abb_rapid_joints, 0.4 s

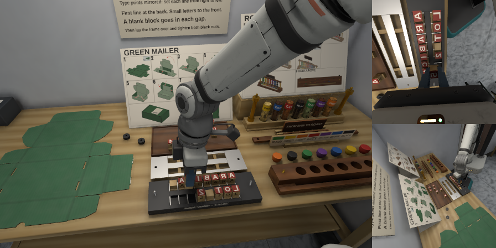R joints -4 15 124 11 43 -61, 463 59 88, -3 13 -99, -84 53 10, 18. Torso joints 419. Base. Camera 225 261 521, 60 -49 -63, -64 -77 -1
MoveAbsJ [-4.3,15.3,124.0,10.9,42.7,-61.4], vmax, fine, tool0;
g_MoveTo 17.8;
Set_torso [418.9];
Set_base [0.0,0.0,0.0];

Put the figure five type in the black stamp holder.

MoveAbsJ [-5.0,16.1,128.1,13.0,38.1,-61.9], vmax, fine, tool0;
g_MoveTo 0.0;
Set_base [-0.2,0.0,0.0];
